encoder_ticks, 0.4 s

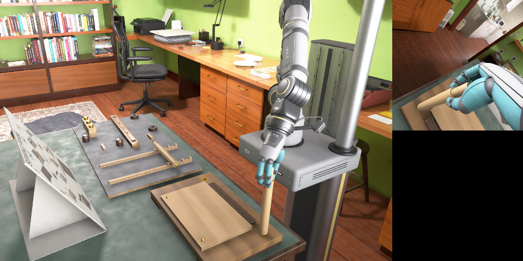R joints 75 2 122 127 -41 27 60, 358 269 193, -2 0 -100, 94 34 -1, 15, tips 12 26 104, 20 53 105, 6 54 104. Torso joints 592. Base. Camera 823 752 620, -44 -80 -42, -88 48 0
2900,2072,3441,3489,1587,2354,2726,15,12,26,104,20,53,105,6,54,104,592,0,0,2048

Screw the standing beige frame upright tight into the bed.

2926,1753,3479,3240,1840,2752,3197,0,16,40,99,19,45,103,5,48,102,591,0,0,2048
